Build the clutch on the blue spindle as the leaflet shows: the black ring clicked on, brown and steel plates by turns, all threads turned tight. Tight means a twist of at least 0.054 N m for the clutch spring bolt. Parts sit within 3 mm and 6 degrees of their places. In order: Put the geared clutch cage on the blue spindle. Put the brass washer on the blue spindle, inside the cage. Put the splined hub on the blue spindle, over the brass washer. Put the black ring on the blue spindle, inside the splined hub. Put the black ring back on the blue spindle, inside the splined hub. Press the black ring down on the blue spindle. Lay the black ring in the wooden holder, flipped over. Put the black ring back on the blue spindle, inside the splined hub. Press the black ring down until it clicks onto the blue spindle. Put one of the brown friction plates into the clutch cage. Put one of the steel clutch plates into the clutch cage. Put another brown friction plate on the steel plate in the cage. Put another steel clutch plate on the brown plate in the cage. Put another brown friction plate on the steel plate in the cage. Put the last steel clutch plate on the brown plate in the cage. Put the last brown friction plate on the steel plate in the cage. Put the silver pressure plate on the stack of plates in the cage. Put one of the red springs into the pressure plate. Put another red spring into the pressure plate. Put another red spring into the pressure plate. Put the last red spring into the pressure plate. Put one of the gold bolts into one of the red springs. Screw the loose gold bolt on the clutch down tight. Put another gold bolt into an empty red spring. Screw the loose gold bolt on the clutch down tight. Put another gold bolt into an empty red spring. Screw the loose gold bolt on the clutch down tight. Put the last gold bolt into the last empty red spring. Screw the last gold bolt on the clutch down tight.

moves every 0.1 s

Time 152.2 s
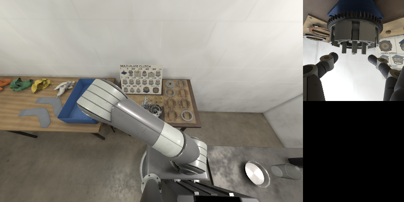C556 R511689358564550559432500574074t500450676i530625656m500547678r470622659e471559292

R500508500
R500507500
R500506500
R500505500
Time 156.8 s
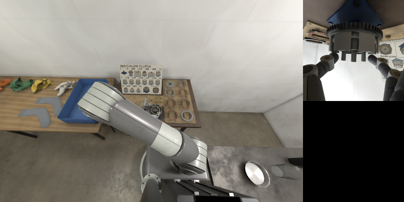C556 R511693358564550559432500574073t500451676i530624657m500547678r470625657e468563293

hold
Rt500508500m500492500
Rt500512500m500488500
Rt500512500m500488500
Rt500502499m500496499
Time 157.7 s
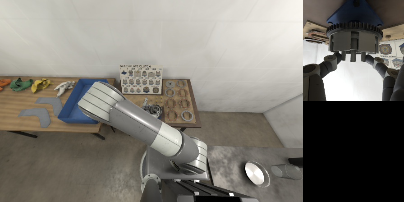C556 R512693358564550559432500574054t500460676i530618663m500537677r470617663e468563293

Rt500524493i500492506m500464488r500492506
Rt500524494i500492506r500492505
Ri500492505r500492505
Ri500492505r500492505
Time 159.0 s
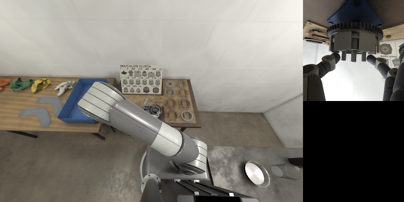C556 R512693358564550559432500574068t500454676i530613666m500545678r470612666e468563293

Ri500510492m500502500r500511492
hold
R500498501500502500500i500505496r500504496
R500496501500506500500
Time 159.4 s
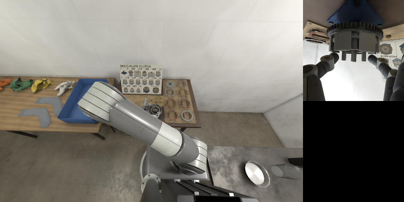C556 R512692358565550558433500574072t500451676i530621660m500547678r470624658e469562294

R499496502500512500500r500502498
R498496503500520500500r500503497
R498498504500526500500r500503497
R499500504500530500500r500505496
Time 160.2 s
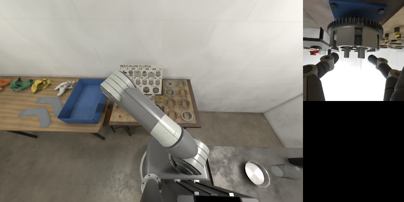C556 R511691359587550497503500600072t500451676i530625657m500547678r470624658e475572316

R502500505500531500500
R502501505500531500500
R503500505500530500500
R504500504500528500500
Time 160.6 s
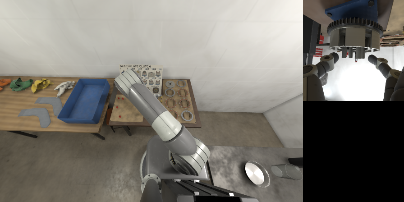C556 R511691360576550458548500588072t500451676i530625657m500547678r470625657e482581330

R503500503500522500500
R502500502500515500500
R501500500500509500500
R502503499
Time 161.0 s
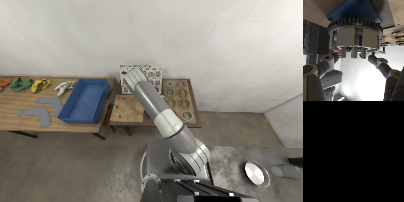C556 R511691361563550440569500573072t500451676i530625657m500547678r470625657e488585337

R501504500
R500504500
hold
hold
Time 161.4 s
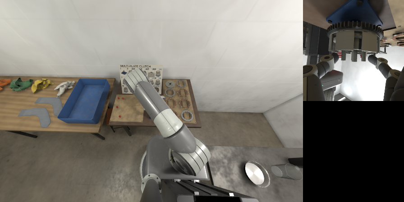C556 R512693361563550440569500573072t500451676i530625657m500547678r470625657e488586337

hold
R500500500t500508500m500492500
Rt500512500m500488500
Rt500512500m500488500
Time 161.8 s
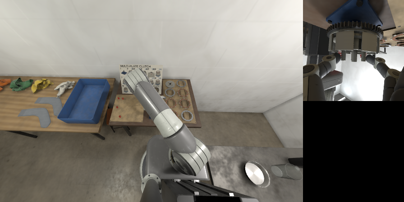C556 R512693361563550440569500573058t500458676i530625657m500540678r470625657e488586337

Rt500503500i500499501m500496500r500499501
Rt500509498i500496503m500484496r500495504
Rt500518495i500493506m500471491r500493506
Rt500522494i500493506m500465489r500492506
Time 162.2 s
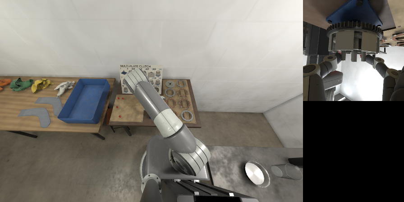C556 R512693361563550440569500573055t500460675i530620661m500538677r470620661e488586337

Ri500492506r500492506
Rt500524494i500492506m500464489r500492506
Ri500492506r500492505
Ri500492505r500492505
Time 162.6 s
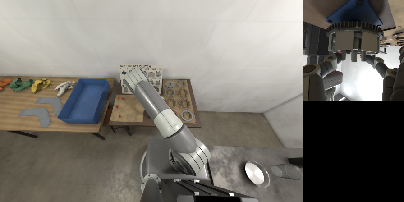C556 R512693361563550440569500573054t500460675i530611668m500538678r470610668e488586337

Ri500492505r500492505
Ri500493504m500464488r500492505
Ri500493504r500492505
R500499501i500494503r500491504
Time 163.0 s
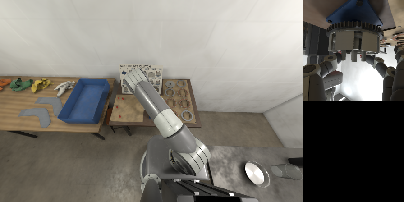C556 R512693361563550440569500573054t500460675i530602673m500538678r470601674e488586337

R500498501
R500496500i500496502r500495502
R500494500i500496502
R500492500
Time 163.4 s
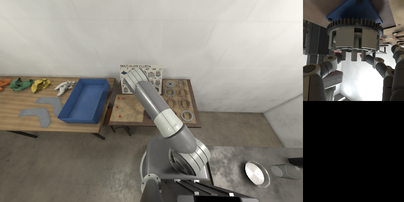C556 R512691361563550440569500573054t500460675i530597676m500538678r470594676e488585337

R500491500
R500490500
R500488500
R500487500
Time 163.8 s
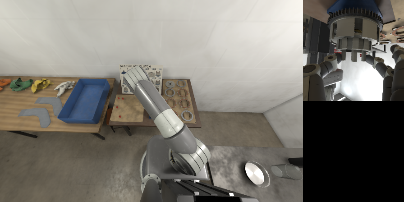C556 R512686361563550440569500573054t500460675i530596676m500538678r470594676e488582336

R500487500
R500488500
R500490500
hold
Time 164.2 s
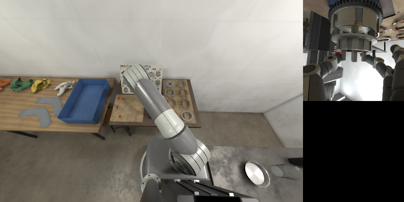C556 R511682361563550441569500573054t500460675i530596676m500538678r470594676e489578334

hold
hold
Re506499504
Re514496509
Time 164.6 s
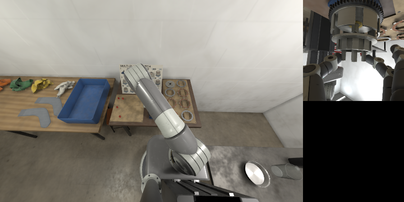C556 R512682361563550440569500573054t500460675i530596676m500538678r470594676e490578335

Re519496512
Re520496512
Re520498512
Re521499512
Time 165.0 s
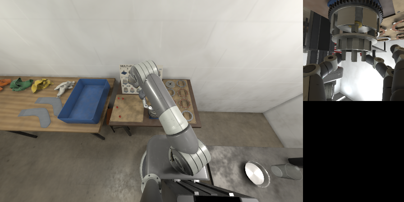C556 R512682361563550441569500573054t500460675i530596676m500538678r470594676e498577340

Re521500512
Re520501511
Re520502511
Re521503511
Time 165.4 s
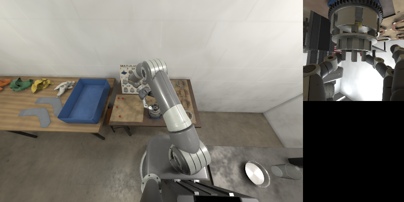C556 R512682361563550441569500573054t500460675i530596676m500538678r470594676e507577345

Re521504511
Re519504509
R499497500501500500500
R497495500502500500500
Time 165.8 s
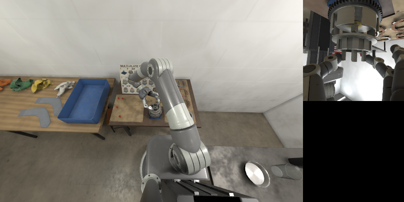C556 R511681361563551441569499573054t500460675i530596676m500538678r470594676e514578348

R494494501503500500500
R492495502504500500500e500495498
R490496502506499500500e500494497
R488496502508499500500
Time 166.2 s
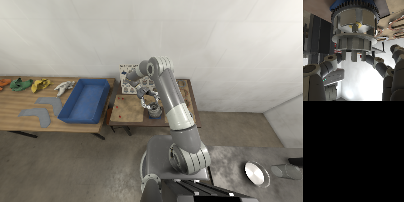C556 R507680362564555446568494573054t500460675i530596676m500538678r470594676e514575347

R485496502510499500500
R484497503512499500500
R483498503512499501500
R481498503512498501500
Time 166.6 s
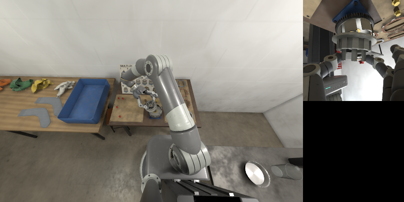C556 R500679364564564457567481572054t500460675i530596676m500538678r470594676e512571344

R479498503514498501500
R478499503515498501500
R478500503516498501500
R477501504517498501500
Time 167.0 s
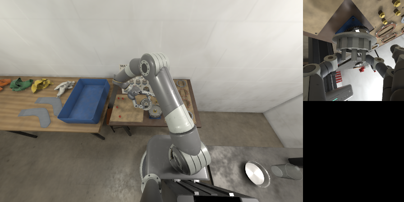C556 R490679365565572476565465568054t500460675i530596676m500538678r470594676e507566339

R476502504517498501500
R477504503517498502500e490494491
R478507503517498502500e490496492
R478508504518498502500e486499491
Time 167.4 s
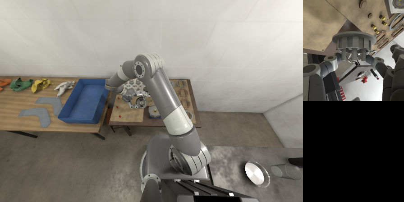C556 R480682368564577497564450558054t500460675i530596676m500538678r470594676e502564335

R477510503518498502500
R477511502518498502500
R478511503517498502500
R479511503517497503500
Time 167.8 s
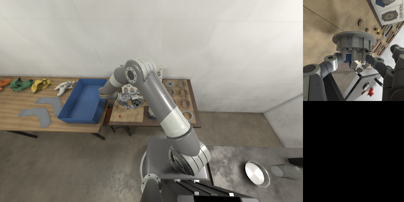C556 R470687370561577520564437545054t500460675i530596676m500538678r470594676e494565330

R481512502518497503500
R483511501518498502500
R484510501518498502500
R486509502518498503500
